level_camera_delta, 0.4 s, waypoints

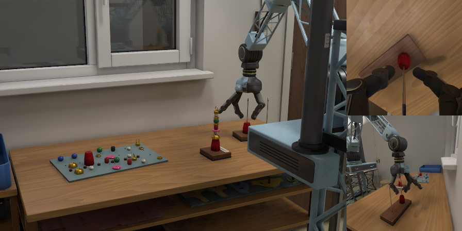R 334 516 1936, 0 100 0, -92 0 40, 34, tips 0 -30 176, 30 121 161, 0 27 178, -30 120 161. Base. Camera 629, 0 26 97, 100 0 0

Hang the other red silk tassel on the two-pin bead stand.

R493388496500500500505t500497500i500505495m500504500r500505496 B500500500
